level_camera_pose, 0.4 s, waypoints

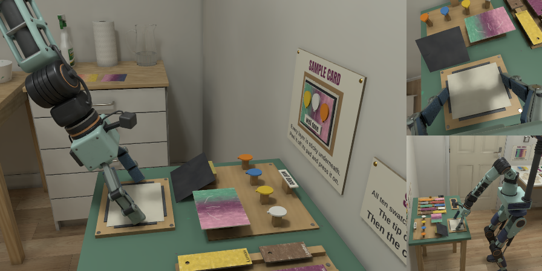R -129 414 603, 46 89 8, 16 0 -99, 135. Camera 428, 0 41 91, 100 -1 0
R468604401546589508516500401135

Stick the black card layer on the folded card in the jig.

R467600401546588508516501401135
